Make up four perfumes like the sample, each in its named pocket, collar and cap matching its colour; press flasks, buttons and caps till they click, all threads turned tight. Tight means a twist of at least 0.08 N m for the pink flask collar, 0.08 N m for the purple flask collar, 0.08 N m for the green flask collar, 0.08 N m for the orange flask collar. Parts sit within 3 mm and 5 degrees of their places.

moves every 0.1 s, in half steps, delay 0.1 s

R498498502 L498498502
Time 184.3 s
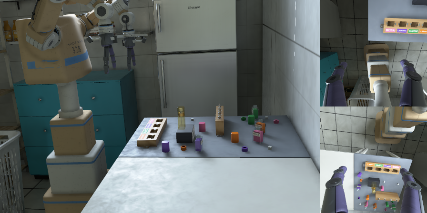C515 R444559628500600500509500600126t500426646i500574647e408475589 L460571706500600500491500400126t500575646i500426647e446486757

B500501499
B500503495
R496496504 B499506489
B498510484
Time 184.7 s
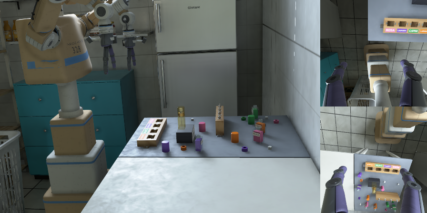C515 R444560628500600501510499599126t500426646i500574647e408475589 L460571705500600500490500400126t500575646i500426647e447486757

B498514479
B498517473
B498520468
B497523463
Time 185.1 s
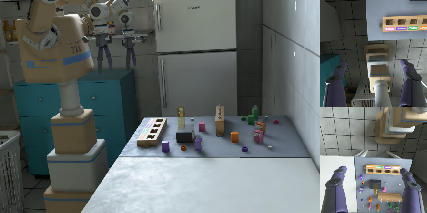C515 R438559630500600500517500599126t500426646i500574647e400475593 L460571706500600500483500401126t500575646i500426647e449486758

B497526458
B497530453
B497533449
B496535445
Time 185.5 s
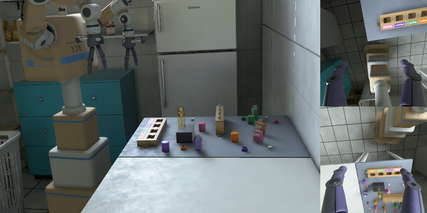C515 R428559634500600501529499596126t500426646i500574647e387475601 L459571706500600501471500404126t500575646i500426647e456486759

B496537441
B496541435
B496543432
B496544430
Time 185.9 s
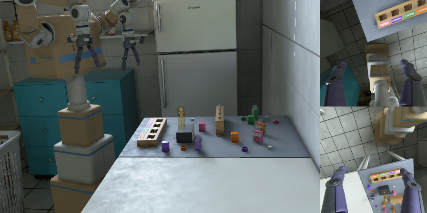C515 R415559642500600500546499589126t500426646i500574647e370475616 L459571707500600501454500411126t500575646i500426647e464486760

B496546427
B496550422
B496550421
B496551419
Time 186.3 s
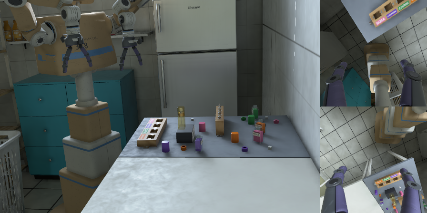C515 R402559654501600500564499577126t500426646i500574647e352475638 L459571708500600500436500423126t500575646i500426647e475486758

B496553416
B496555413
B496554414
L500498504 B496557411
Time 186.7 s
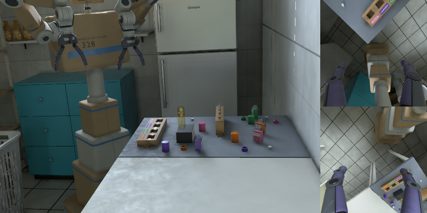C515 R391559670501600500581499559126t500426646i500574647e339475667 L459571709500600500419500441126t500575646i500426647e487486754

B496557410
B496556412
B496557410
B497556411
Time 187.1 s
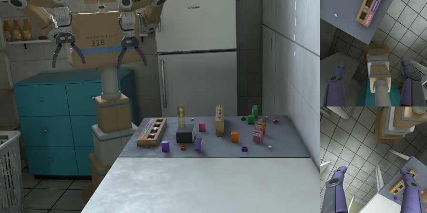C515 R384559691501600500593499536126t500426646i500574647e332475701 L460571711500600500407500464126t500575646i500426647e498486746

B497556411
B496555413
B496555413
B496554415
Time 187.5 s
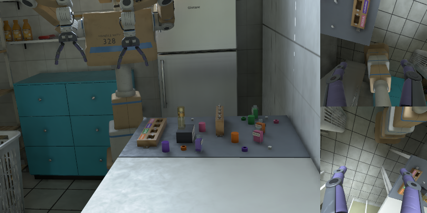C515 R382559712501600500599499510126t500426646i500574647e335475735 L460571711500600500401500489126t500575646i500426647e507486736

B496552418
B496551420
B496550422
B496548425
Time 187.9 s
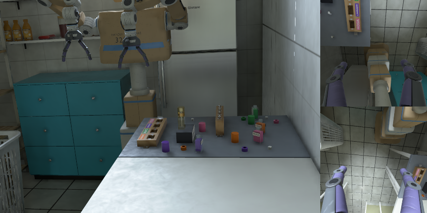C515 R385559731501600500599499486126t500426646i500574647e345475766 L462571712500600500401500513126t500575646i500426647e512486725

B496546427
B496543431
B496540435
B497539438
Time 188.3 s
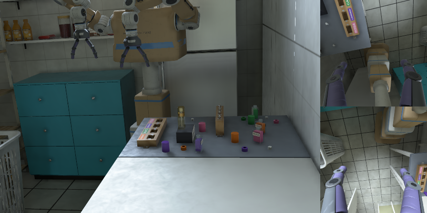C515 R392559747500600500594499466126t500426646i500574647e360475790 L463571713500600500406500534126t500575646i500426647e515486714

B497537443
B497534447
B497531451
B497528455
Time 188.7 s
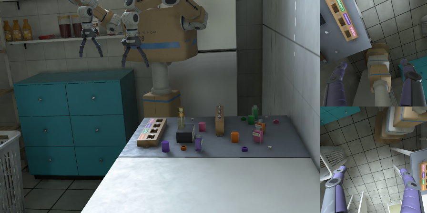C515 R399559758500600500587499451126t500426646i500574647e376475806 L463571713500600500413500549126t500575646i500426647e515486705

B497524462
B497521466
B498518471
B498515476
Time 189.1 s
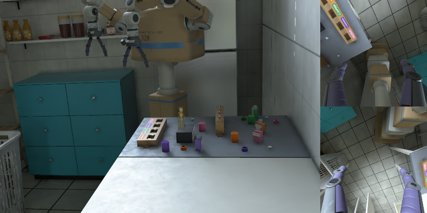C515 R405559765500600500581500442126t500426646i500574647e388475816 L464571713500600500419500558126t500575646i500426647e515486699

B498511482
B499508488
B500505493
hold
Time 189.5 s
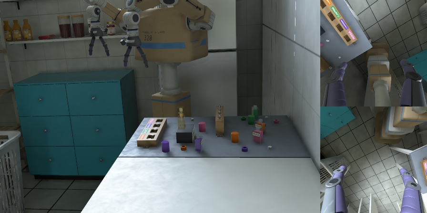C515 R408559768500600500578500438126t500426646i500574647e394475820 L464571713500600500422500562126t500575646i500426647e514486696

hold
hold
hold
hold
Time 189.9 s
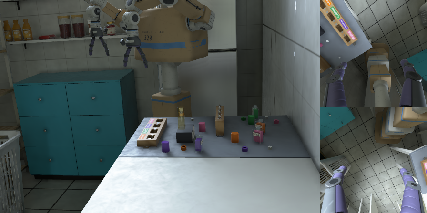C515 R408559768500600500578499438126t500426646i500574647e395475820 L464571713500600500422500562126t500575646i500426647e514486696

hold
R504506500e480534490 L504506500e496516498
R504522500e460580480 L504522500e494538494
R502536502e462596480 L502536500e494556492
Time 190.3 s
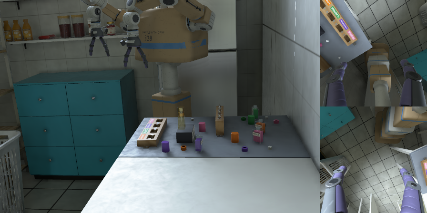C515 R408561768500600499578499438126t500426646i500574647e393477819 L464572713500600500422500562126t500575646i500426647e514486696

R502538500e482574486 L502538500e494558492
R504530500e496542492 L504530502e494550494
Re500518496 L506514502e494532496
R506500502
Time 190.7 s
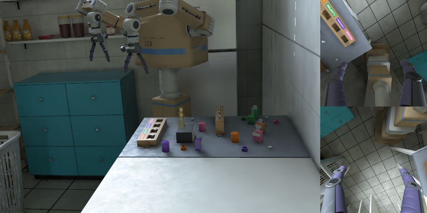C515 R408568768500600500578499438126t500426646i500574647e388493817 L464580713500600500422500562126t500575646i500426647e513498694

hold
hold
hold
L512510484496498502500t500496500i500505500e510500490
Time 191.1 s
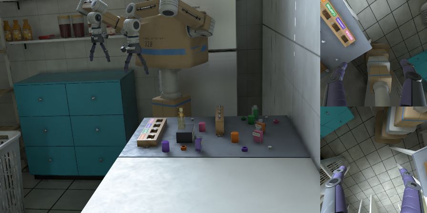C515 R408568768500600500578500438126t500426646i500574647e388493817 L464580713500600500422500562126t500575646i500426647e513499693

L524520464492494506500t500488500i500512500e526494478
L538524440492492508500t500488500i500512500e544486470
L548520424492492508500t500490500i500511500e554490462
L554516412490492506500t500493500i500511500
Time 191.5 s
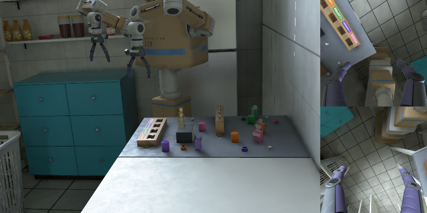C515 R408568768500600500578499438126t500426646i500574647e388493817 L469584703497600495419500559108t500563646i500438647e518497689

L556514408490492506500t500495500i500511500
L558512406490492506500t500495500i500511500
L558512406490494506500t500494500i500511500
L556512406490494506500t500493500i500511500
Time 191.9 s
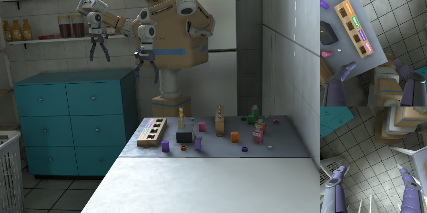C515 R408568768500600500578499438126t500426646i500574647e388493817 L480587683493599488416500554088t500555646i500451647e532498680

L554512408492494506500t500492500i500511500
L554510408492494504500t500492500i500512500
L556510406490492504500t500492500i500512500
L554512408490492504500t500492500i500511500
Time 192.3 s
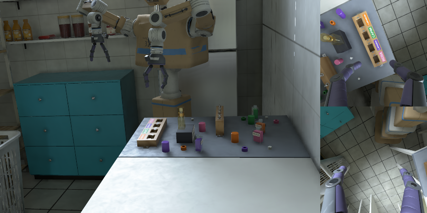C515 R408568768500600500578500438126t500426646i500574647e388493817 L491590663490598482414500550065t500546646i500464647e547502673

L554512408490494506500t500492500i500506500
L556512406490494506500t500489500i500504500
L556514406488494504500t500488500
L552516408488492504500t500494499i500512497
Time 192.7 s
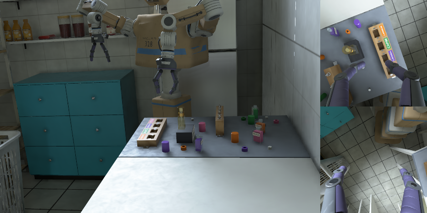C515 R408568768500600500578500438126t500426646i500574647e388493817 L502593643487596476411500546046t500534647i500472647e560507670

L552516408490492504500t500496500i500501500e536536492
L552518410490494504500t500498500i500498500
L554520410490494504500
L552522410488494506500
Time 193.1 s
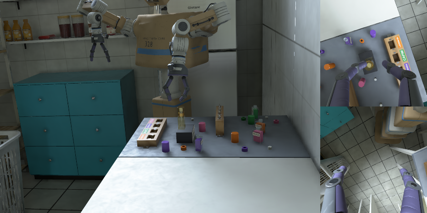C515 R408568768500600500578500438126t500426646i500574647e388493817 L513598623486594469409500542037t500528646i500475646e568513668

L550524412488492506500
L548530414488492504500
L548536414488492504500
L542544422488494504500
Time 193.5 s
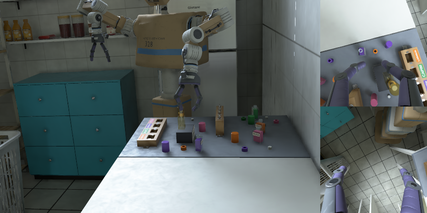C515 R409568768500600500578500438126t500426646i500574647e388493817 L524604603485591462407500537038t500528646i500473647e570519667

L536548434488494504500
L526550452488494504500
L516550470490494504500
L504544488
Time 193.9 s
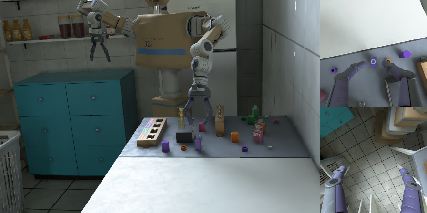C515 R409568768500600500578500438126t500426646i500574647e388493817 L531615590485588455405500532038t500528646i500473647e567529666

L498532500496500502500
L496516504496500502500
hold
hold
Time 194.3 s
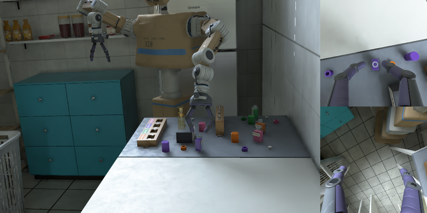C515 R409568768500600500578500438126t500426646i500574647e388493817 L532622588484587453405500532038t500528646i500473647e566534666

hold
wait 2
L498494506
L498492508
hold
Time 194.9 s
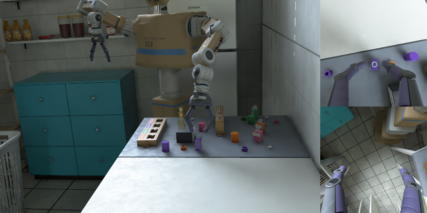C515 R409568768500600500578500438126t500426646i500574647e388493817 L531621589484587452405500532038t500528646i500473647e566534666

hold
hold
L500502504
L498510504
L498522502500498500500
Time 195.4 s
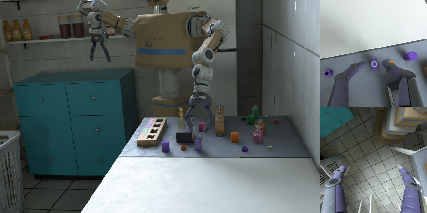C515 R409568768500600500578500438126t500426646i500574647e388493817 L531622589484587452405500532038t500528646i500473647e566534666

L500530502
L500536504
L502536504t500494500i500505500
L502524504
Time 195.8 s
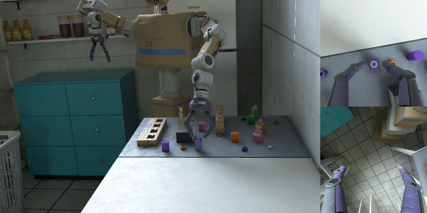C515 R408568768500600500578500438126t500426646i500574647e388493817 L531628589485587453405500531038t500528646i500473647e563539666

L502512504t500494500i500505500
Lt500494500i500505500
Lt500494500i500505500
L500496504t500499500i500501500
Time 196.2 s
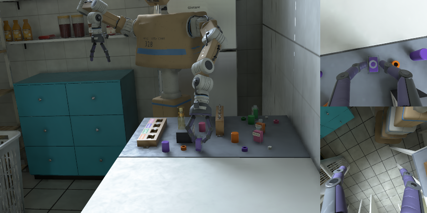C515 R409568768500600500578500438126t500426646i500574647e388493817 L531632589485587452405500531026t500521646i500478647e562542667

Lt500489495i500517494
Lt500478489i500532484
Lt500470484i500542475
Lt500472485i500541476
Li500541476
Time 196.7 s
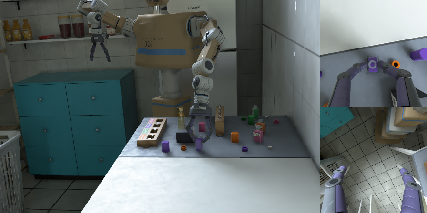C515 R409568768500600500578500438126t500426646i500574647e388493817 L531632589485587452405500531021t500518645i500480646e562542667

hold
hold
hold
L502494504
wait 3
L500476506
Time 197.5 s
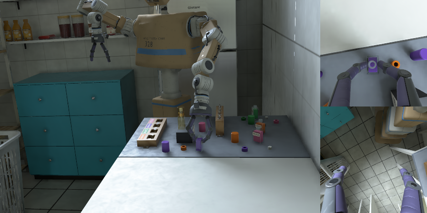C515 R409568768500600500578500438126t500426646i500574647e388493817 L531632589485587452405500531021t500517645i500480646e562542667

L496458508
L480442516500498500500
L458436528
L438438540500496500500
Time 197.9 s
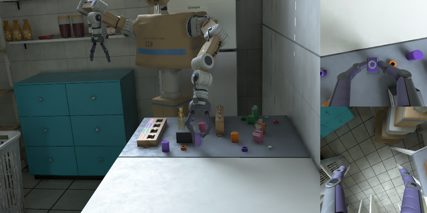C515 R409568768500600500578500438126t500426646i500574647e388493817 L530626590485587452405500530021t500517645i500480646e565537666

L426450552500494500500
L422462562
L424470568502496498500
L426476574502494500500
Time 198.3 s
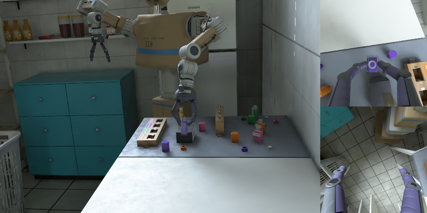C515 R408568768500600500578500438126t500426646i500574647e388493817 L516616599486586451404500527021t500517645i500480646e563529666

L432482578500494500500
L438488586500496500500
L444492588500496500500
L450496592502496500500
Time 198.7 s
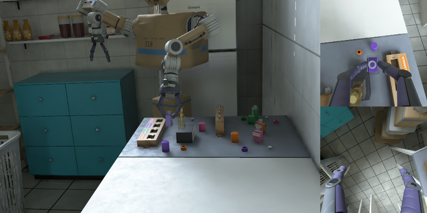C515 R408568768500600500578500438126t500426646i500574647e388493817 L501612615488586451403500524021t500517645i500480646e556526666

L456498596502494500500
L464504600
L472508598500496498500
L478514596500494498500
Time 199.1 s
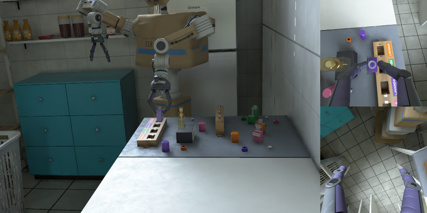C515 R408568768500600500578500438126t500426646i500574647e388493817 L492612635489586451402499521021t500517645i500480646e547526667

L484518588e438504518
L492526570502496500500e444498516
L496528552502496500500
L500528530
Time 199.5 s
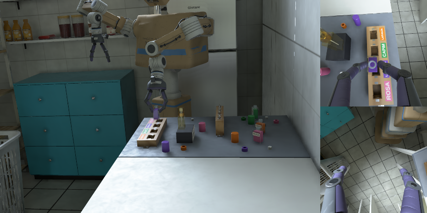C515 R408568768500600500578500438126t500426646i500574647e388493817 L488617653491586450402500518021t500517645i500480646e535527670

L502526514
L502514504
hold
hold
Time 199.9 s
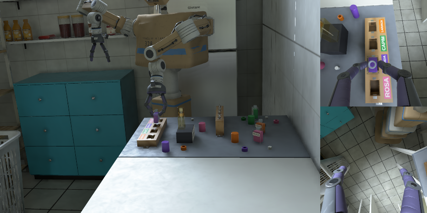C515 R408568768500600500578500438126t500426646i500574647e388493817 L488622656492587451401500517021t500517645i500480646e532530672

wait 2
L504498500
L504500498
hold
Lt500473487i500542475
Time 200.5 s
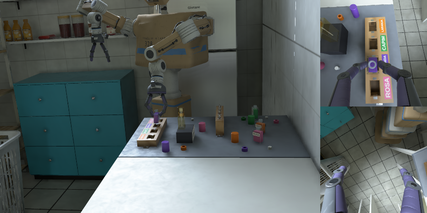C515 R408568768500600500578500438126t500426646i500574647e388493817 L488623656492587451401500517021t500517645i500480646e532530672

hold
hold
L498502500492498504500
L496510500484496508500
L496514502
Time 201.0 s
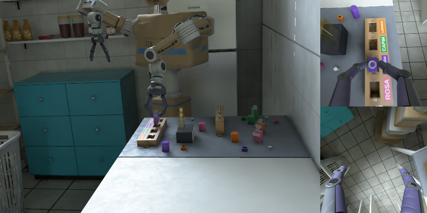C515 R408568768500600500578500438126t500426646i500574647e388493817 L487623656491585448401499516021t500518645i500480646e531531672

L500516502
L502520500498500500500
L504528502
L506536504t500472485i500540477
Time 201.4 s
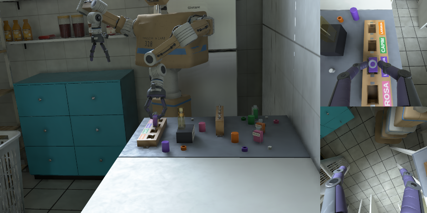C515 R408568768500600500578500438126t500426646i500574647e388493817 L486626655489582443401498515021t500518645i500480645e529534673

L506540502
L506536502
L506532502
hold
